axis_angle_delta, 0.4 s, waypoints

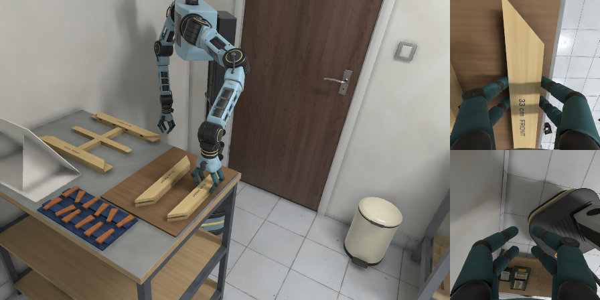R 149 -280 572, 0 0 -100, -83 56 0, 20, tips 19 -18 131, 19 18 131, -19 18 131, -19 -18 131. L 101 705 882, 0 0 -100, -72 69 0, 38, tips 19 27 130, 19 -28 131, -19 -27 131, -19 27 131. Base. Camera 340 1622 1634, -26 -81 -53, -96 26 8

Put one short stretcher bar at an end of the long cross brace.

right position: 0.0 0.0 0.0; rotation: 0.34 0.94 -0.01 0.1; gripper: 2.0; thumb: 0.0 0.0 0.0; index: 0.0 0.0 0.0; middle: 0.0 0.0 0.0; ring: 0.0 0.0 0.0
left position: 0.1 -0.1 1.3; rotation: -0.07 0.09 -0.99 0.2; gripper: 2.3; thumb: 0.0 -1.9 -0.6; index: 0.0 3.0 -1.2; middle: 0.0 3.0 -1.2; ring: 0.0 -3.1 -1.2
base: 0.0 0.0 0.0
